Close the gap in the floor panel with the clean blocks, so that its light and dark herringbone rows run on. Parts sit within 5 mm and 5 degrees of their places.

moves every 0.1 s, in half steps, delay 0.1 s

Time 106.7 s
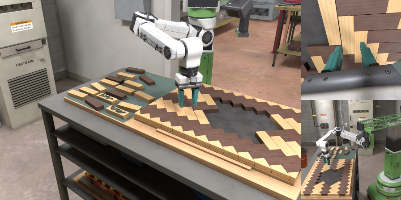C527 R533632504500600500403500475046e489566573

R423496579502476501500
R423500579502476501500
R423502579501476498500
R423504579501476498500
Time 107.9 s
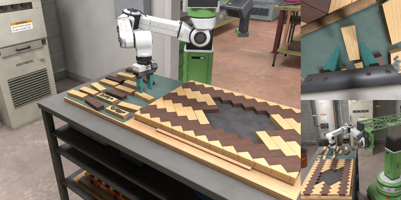C527 R492636546500600500424500435046e474572627

hold
R500500500500500500500
hold
R500508500
R499522497
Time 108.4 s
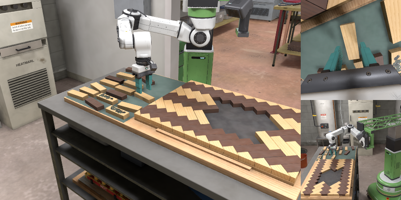C527 R491637547500600500425500434046e474572628

R500530496
R501526498
R500516500
hold
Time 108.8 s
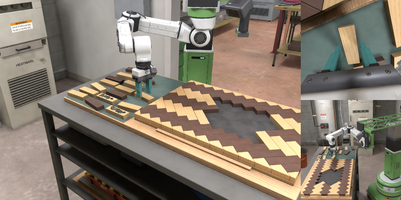C527 R491642546500600500425500434046e473575627

hold
R500498500498500499480
hold
R500500500500500500500
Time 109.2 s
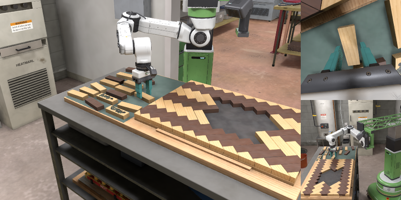C527 R491643546500600500425500434046e473575627

hold
hold
hold
hold
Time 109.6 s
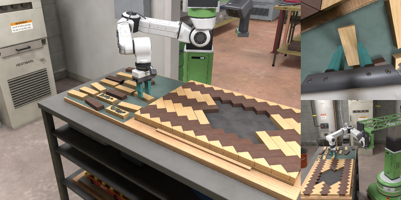C527 R491643546500600500425500434035e473575627

R500500500500500500492
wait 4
R504482500
R510464498500502500500
R524450493500506500500
R543446484500510500500
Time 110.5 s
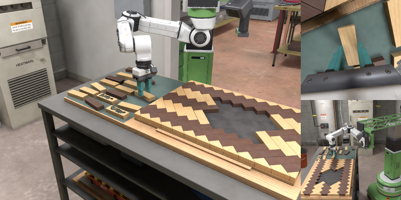C527 R492640546500600500424500434035e473573627

R567452477500514500500
R586466471500518500500
R598482466500522500500
R604490463500522500500
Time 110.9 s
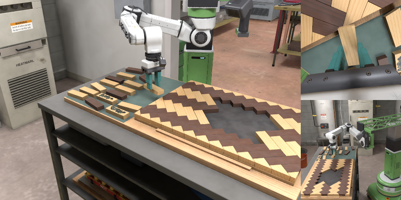C527 R504631542500600500418500442035e475566619

R607494462500522500500
R608496465500524500500
R606498464500524500500e518508403
R606500464499524497500e523516401
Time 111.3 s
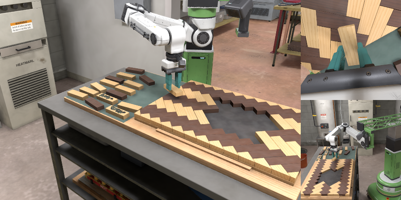C527 R526629535499600500410499456035e479561601

R606502464499524497500e535504401
R606502464500524500500
R606504464500522500500
R603506465500522500500e554506404
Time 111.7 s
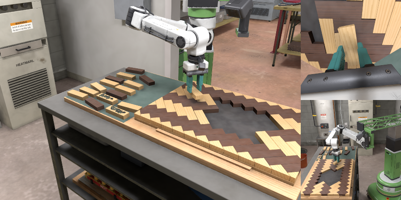C527 R548629527500600500404500472035e486561580

R592508468498520499500e549528413
R578514474500518500500e543526428
R553516481500512500500
R533516488500506500500
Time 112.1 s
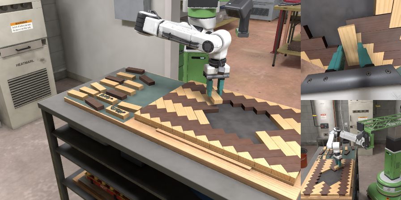C527 R568632521500600500401500487035e497564562

R514510496
R505502498498502499500
hold
hold
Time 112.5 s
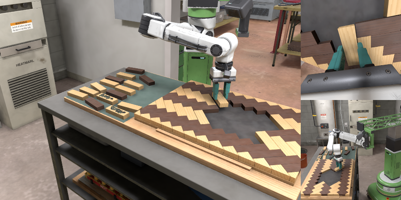C527 R572634519500600500401500490035e500565558

hold
R497504501
R498508499
R498514499
R499516502
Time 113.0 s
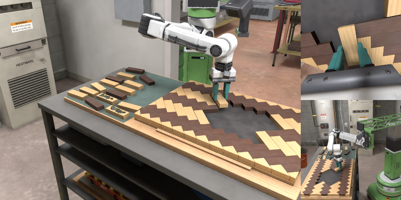C527 R572635519500600500400500490035e500566558

R498516504
R498514504
R499508502
R499504502500500500512
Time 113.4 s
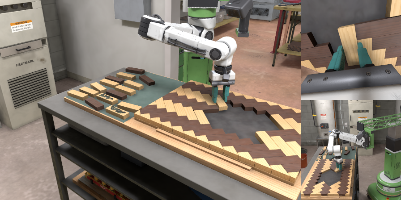C527 R572638519500600500401500490035e500567558

hold
hold
hold
hold
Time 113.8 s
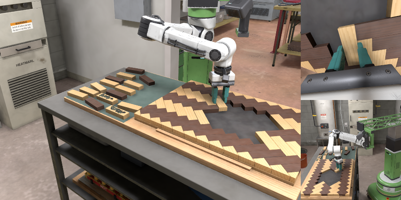C527 R572639519500600499400500490035e499568558

R500500500
hold
hold
hold
R490486506500498500500
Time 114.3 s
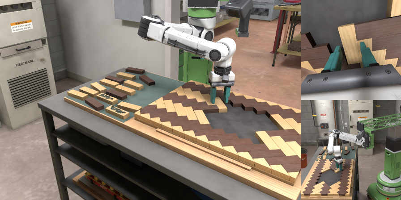C527 R571639519500600500401500490047e499568558

R475474512500496500500
R451470524500494500500
R430476537500492500500
R412482550500490500500
